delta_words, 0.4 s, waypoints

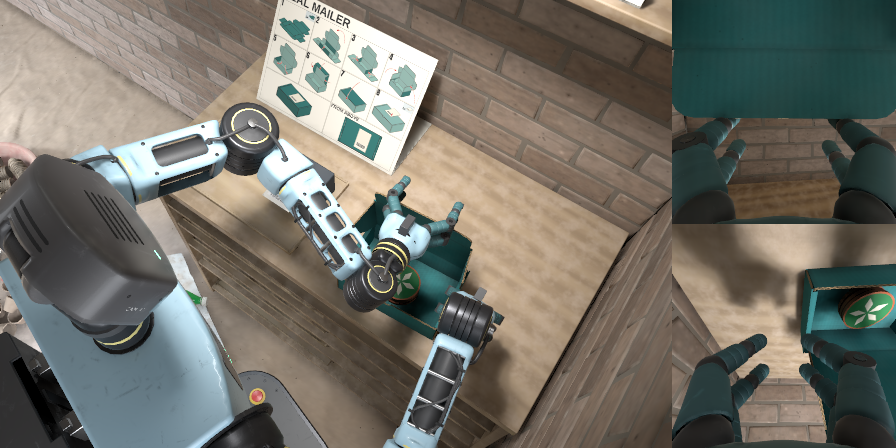R 240 1036 362, 24 90 36, -83 0 56, 33, tips 19 -25 131, 19 25 131, -19 25 131, -19 -25 131. L 155 894 520, 50 24 83, -85 0 52, 88, tips 18 52 131, 19 -52 131, -19 -51 132, -19 51 131. Base. Camera 1989, -1 88 47, 100 1 0

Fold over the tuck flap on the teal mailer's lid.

R right 1 down 1 away 1 tipaway 0 open 1t500501500i500501500m500501500r500499500 L left 15 down 40 near 27 tipaway 8 tipright 5t501500500i500500500m500500500r500500500 B500500500
